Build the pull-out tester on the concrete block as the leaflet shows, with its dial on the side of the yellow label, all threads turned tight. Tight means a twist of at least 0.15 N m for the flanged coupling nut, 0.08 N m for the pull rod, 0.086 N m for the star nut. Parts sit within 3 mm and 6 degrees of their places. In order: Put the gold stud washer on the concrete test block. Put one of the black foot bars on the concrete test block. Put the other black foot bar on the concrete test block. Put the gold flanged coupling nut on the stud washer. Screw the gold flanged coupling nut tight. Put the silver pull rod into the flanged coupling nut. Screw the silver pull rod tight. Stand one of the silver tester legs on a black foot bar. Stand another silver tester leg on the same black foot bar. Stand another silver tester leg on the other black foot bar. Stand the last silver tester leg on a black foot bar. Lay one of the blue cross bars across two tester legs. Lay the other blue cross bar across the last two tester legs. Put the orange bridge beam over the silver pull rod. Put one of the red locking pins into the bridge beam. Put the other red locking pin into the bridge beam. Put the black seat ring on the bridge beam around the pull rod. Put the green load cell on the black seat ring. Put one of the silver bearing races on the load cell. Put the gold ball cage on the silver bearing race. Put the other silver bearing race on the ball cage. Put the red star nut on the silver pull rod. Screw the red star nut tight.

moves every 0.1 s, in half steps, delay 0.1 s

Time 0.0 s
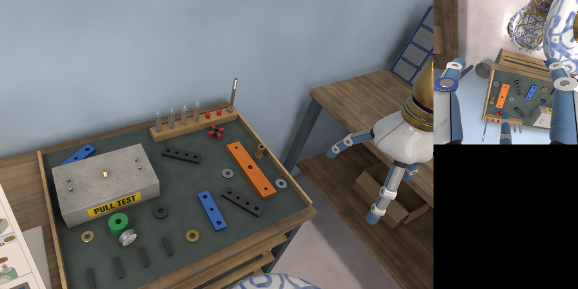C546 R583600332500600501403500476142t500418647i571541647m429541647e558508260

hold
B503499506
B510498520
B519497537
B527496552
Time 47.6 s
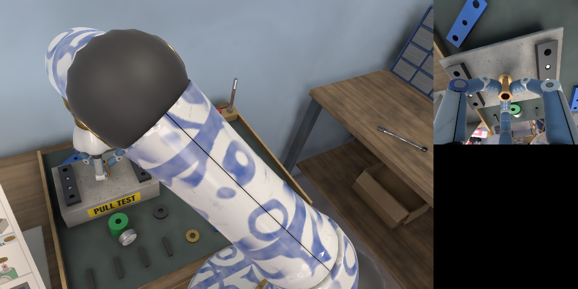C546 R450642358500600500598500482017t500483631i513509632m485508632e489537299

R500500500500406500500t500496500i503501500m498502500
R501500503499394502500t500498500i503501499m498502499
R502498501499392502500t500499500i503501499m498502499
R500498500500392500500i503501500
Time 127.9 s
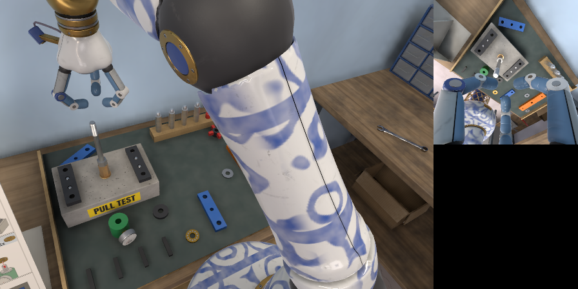C546 R454594366500600500573500568030t500477633i520511633m480512632e505525305

R544504593
R543520591500504500500
R541534587500504500500
R538548579502504501500
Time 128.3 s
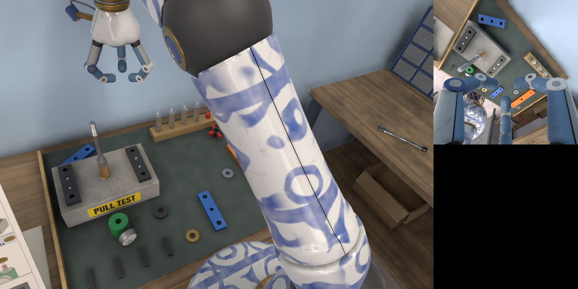C546 R462595384500600499575500566030t500477633i520511633m480512632e504530315

R537560573502504501500
R531572563503504499500
R526582556
R520588541500502500500
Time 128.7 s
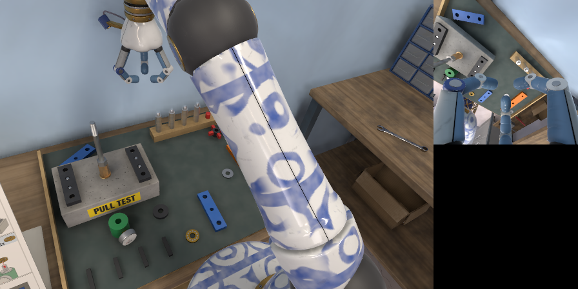C546 R469607399500600499577500564030t500477633i520511633m480512632e504538326

R516588532
R511580522
R507566513
R505548507
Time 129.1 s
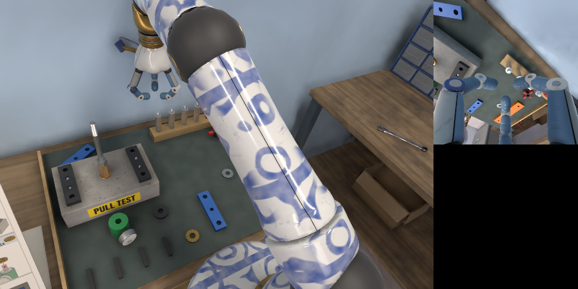C546 R473627407501600499577500563030t500477633i520511633m480512632e502548334

R503532504
R502516501
hold
hold
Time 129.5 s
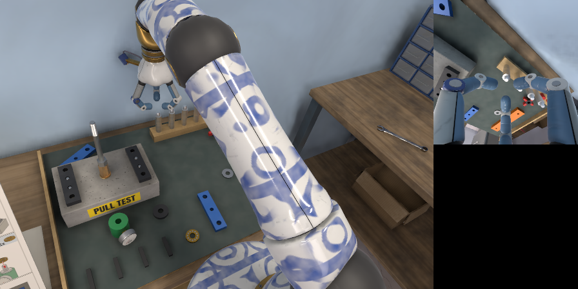C546 R473633408501600499577500563030t500477633i520511633m480512632e502550335

R500500500
hold
R500514500
R503540499502500501500
R503560499
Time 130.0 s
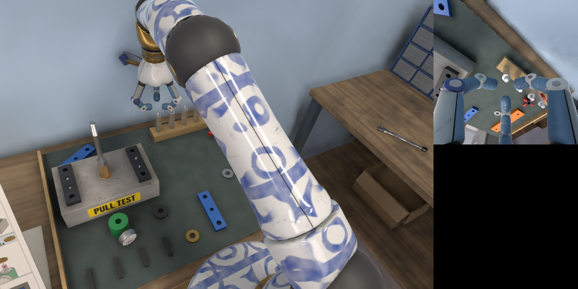C546 R473635408500600499577500563030t500477633i520511633m480512632e501550336

R503564499502500501500
R500552500e486522504
R500538500
R500522500
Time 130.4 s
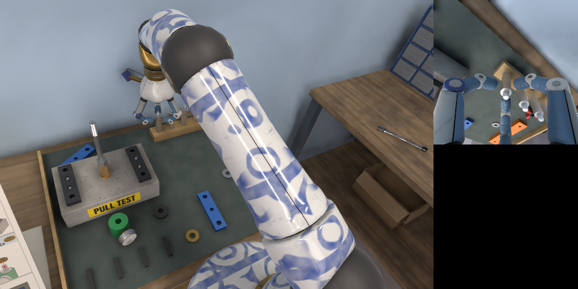C546 R474647408500600500577500563030t500477633i520511633m480512632e500554337

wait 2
R500500500
hold
Rt500506500i495498500m504498500
hold
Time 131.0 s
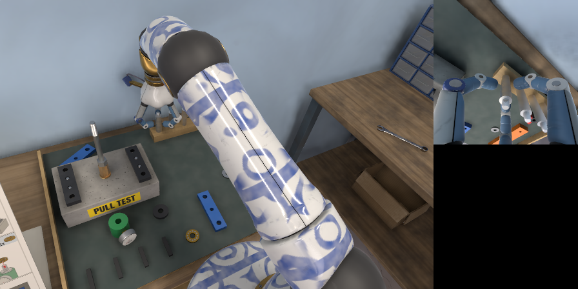C546 R474650408500600500577500563030t500477633i520511633m480512632e499556337

Rt500505500i495497500m504498500
Rt500504500i495497499m504497500
Rt500503500i495497499m504497500
Rt500503500i495497500m504497500
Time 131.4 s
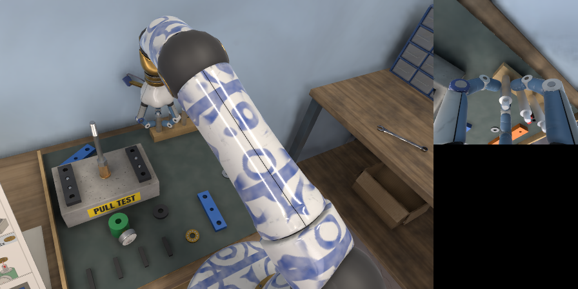C546 R474650408500600501577500563018t500483633i515508633m484509632e499555337

Rt500500499i499500500m501500500
Rt500502498i497498497m504498497
Rt500505496i493496494m507496495
Rt500506496i491495493m509495494
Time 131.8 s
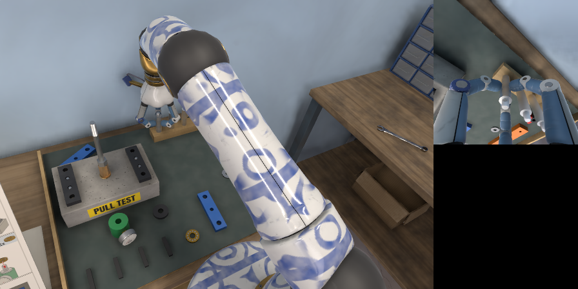C546 R474649408500600501577500563015t500484633i513507633m486508633e499555337

hold
Ri492496495
hold
hold
